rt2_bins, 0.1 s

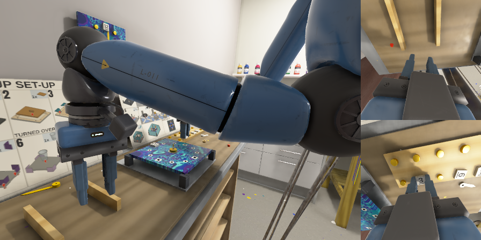R 531 -258 888, 0 0 -100, 1 -100 0, 23. L 398 304 948, 0 0 -100, -32 -95 0, 34. Base. Camera 145 461 1136, 49 -85 -21, -86 -51 5

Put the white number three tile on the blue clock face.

0 128 128 130 128 128 128 255 128 128 128 128 128 128 164 128 128 128
